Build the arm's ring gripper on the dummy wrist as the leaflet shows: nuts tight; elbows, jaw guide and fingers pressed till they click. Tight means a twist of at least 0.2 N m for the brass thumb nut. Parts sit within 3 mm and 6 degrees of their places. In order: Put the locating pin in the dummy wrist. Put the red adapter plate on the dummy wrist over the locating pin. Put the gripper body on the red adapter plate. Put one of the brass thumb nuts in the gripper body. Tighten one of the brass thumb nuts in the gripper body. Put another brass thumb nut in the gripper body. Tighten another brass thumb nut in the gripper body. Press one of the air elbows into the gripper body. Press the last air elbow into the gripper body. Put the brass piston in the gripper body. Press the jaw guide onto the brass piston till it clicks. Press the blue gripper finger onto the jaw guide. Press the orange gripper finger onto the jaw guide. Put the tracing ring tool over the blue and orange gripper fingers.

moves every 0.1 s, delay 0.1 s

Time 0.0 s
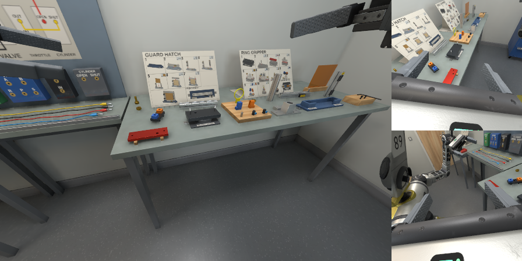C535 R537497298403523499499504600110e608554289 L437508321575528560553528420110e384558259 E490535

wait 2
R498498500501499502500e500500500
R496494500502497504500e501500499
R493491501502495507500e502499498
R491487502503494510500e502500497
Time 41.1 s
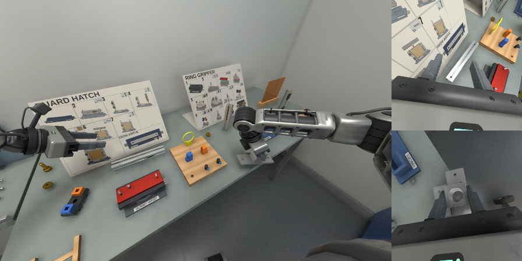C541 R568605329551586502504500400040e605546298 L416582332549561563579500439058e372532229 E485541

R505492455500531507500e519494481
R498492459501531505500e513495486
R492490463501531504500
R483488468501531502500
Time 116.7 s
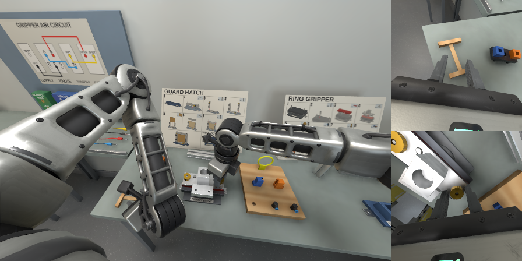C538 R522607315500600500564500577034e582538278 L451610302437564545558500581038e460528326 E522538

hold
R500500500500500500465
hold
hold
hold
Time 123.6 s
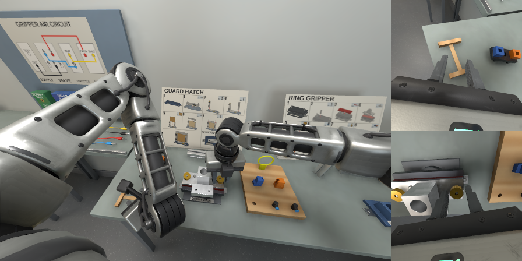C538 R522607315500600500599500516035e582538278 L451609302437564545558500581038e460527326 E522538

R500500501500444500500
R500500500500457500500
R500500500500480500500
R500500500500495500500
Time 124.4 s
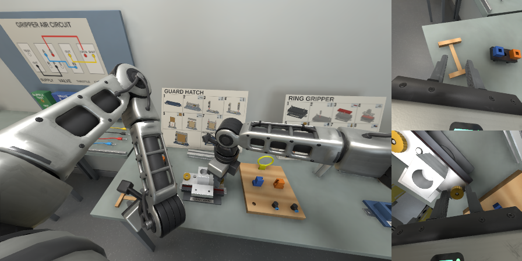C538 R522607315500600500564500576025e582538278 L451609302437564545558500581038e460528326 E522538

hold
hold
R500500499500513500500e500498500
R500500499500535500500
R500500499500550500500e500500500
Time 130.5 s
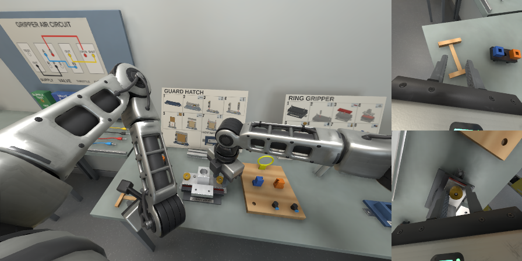C538 R522607315500600500563500423035e582539278 L451609302437564545558500581038e460528326 E522538

R500501500500444500500
R500500500500444500500
R500499500500445500500e500497500
R501500500500445500500
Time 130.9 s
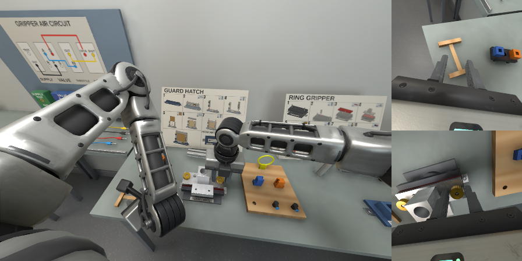C538 R522607315500600500600500506035e582537278 L451609302437564545558500581038e460527326 E522538

R500500500500444500500
R500500500500448500500
R500500501500468500500
R501500500500489500500
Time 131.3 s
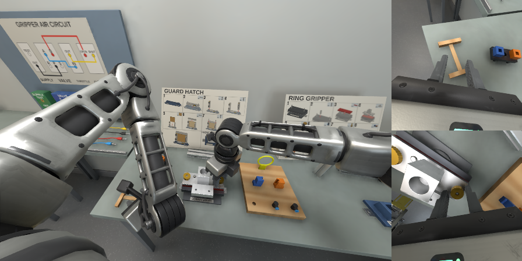C538 R522607315500600500567500574035e582538278 L451609302437564545558500581038e460527326 E522538

R500500500
hold
R500500500500500500465
hold
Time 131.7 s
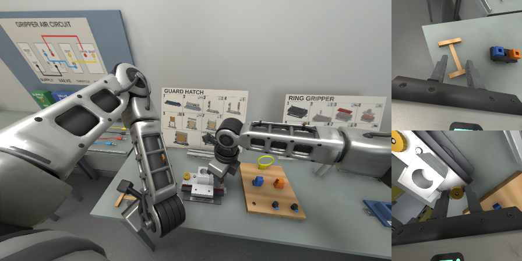C538 R522607315500600500564500577035e582538278 L451609302437564545558500581038e460527326 E522538

hold
hold
R500500499500504500500
R500500499500522500500e500498500
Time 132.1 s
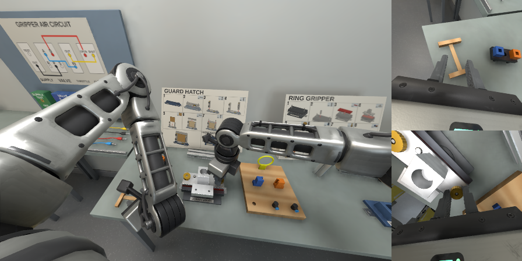C538 R522607315500600500565500576025e582538278 L451609302437564545558500581038e460527326 E522538

R500500499500542500500
R500500499500552500500e500499500
R500500499500553500500
R500500499500553500500
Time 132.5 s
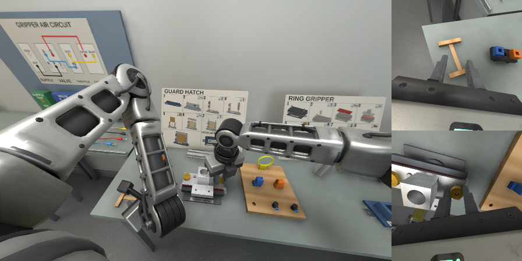C538 R522608315500600500597500525025e582538278 L451610302437564545558500581038e460528326 E522538

R500500499500554500500e500500500
R500500499500554501500
R500500499500553501500
R500500499500553500500e500501500
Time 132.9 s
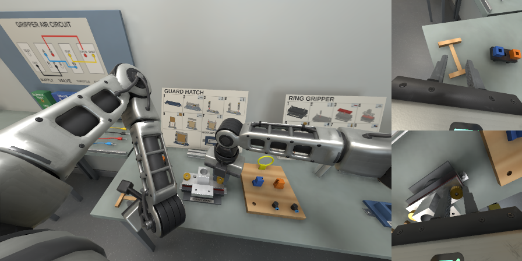C538 R522608315500600500586500448025e582538278 L451609302437564545558500581038e460528326 E522538

R500500499500554500500
R500500499500554501500
R501500500500550501500e502500499
R501500500499532500500
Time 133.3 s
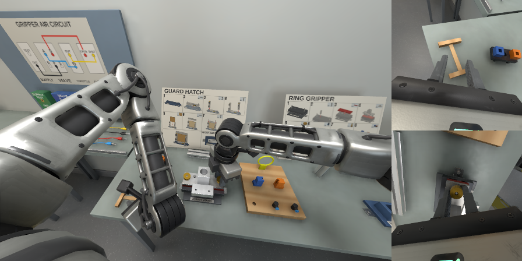C538 R522607315500600501524501403025e582539278 L451609302437564545558500581038e460528326 E522538

R501500499
hold
hold
R501500499500502500518
hold
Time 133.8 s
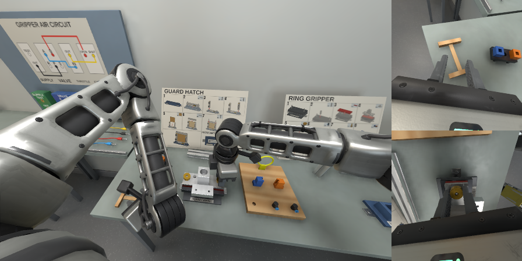C538 R522608315500600500506500400024e582539278 L451609302437564545558500581038e460528326 E522538

hold
hold
R499492501 L507501490499493499500
R500478501500499500500 L521503471498481497500
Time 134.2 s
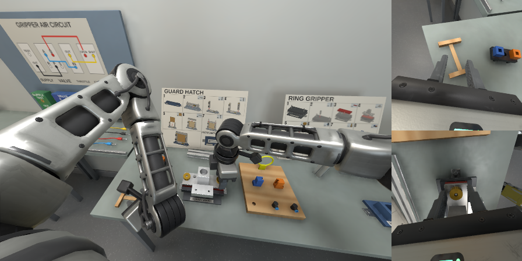C538 R522608315500600500505500400042e582539278 L451609302437564545558500581038e460528326 E522538

R508466499500493497500 L531503458498473496500
R522460496501482492500 L534502455498470496500
R531461494503474489500 L533501456499469496500
R536468494504471488500 L532499459500469496500
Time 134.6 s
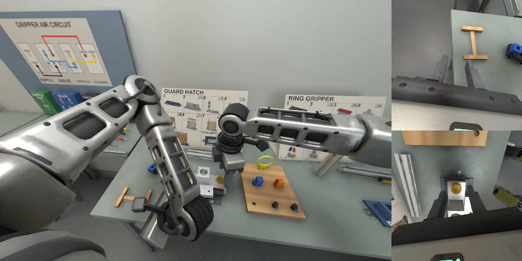C538 R526594315505600501518500402042e585531277 L463610286429568519526500596038e466535325 E522538

R539477495505471488500e522477484 L531497462500469496500
R540484496506471488500e525479480 L529495467500468496500
R541491496507471489500 L526491471500468497500
R541498496509471490500 L523488476500469498500e489496503
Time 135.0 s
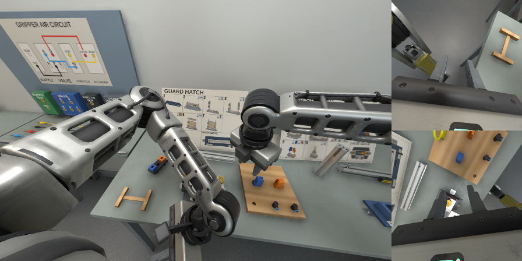C538 R545583312521596518563501422042e598520267 L478608268434573482474500597038e467540325 E522538

R541507495511472490500 L521484482500469499500
R538514494513473490500 L518480488500468499500
R531520491516474491500 L513476494500469500500
R523525487519476492500 L509473500499469501500
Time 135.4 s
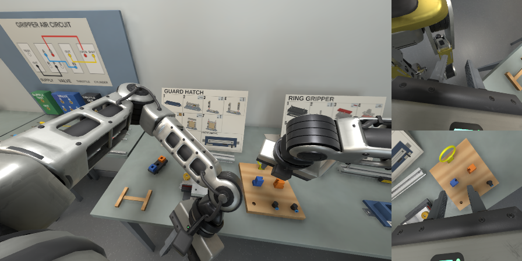C538 R562587310522587544589500455042e614523250 L486601261450574454432500574038e456536327 E522538

R514529484521479493500 L507472505498471501500
R504531484520483495500 L504472509498474501500e456484498
R499530485518487496500e511539472 L503472511498476501500e457483495
R498524490512492498500e505535479 L502470516497474501500
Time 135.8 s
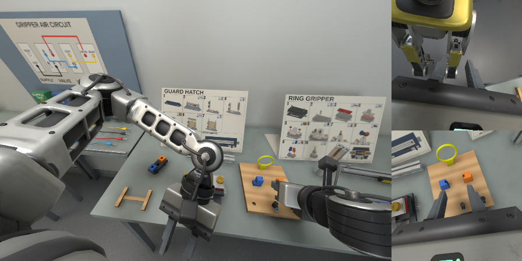C538 R567598304513571569598500481042e621533238 L489590263470572438410500543038e442531327 E522538

R499518496e501522490 L501466521497471501500
R500509501 L499464526497470500500
L499465530497470500500
L500468534498470500500
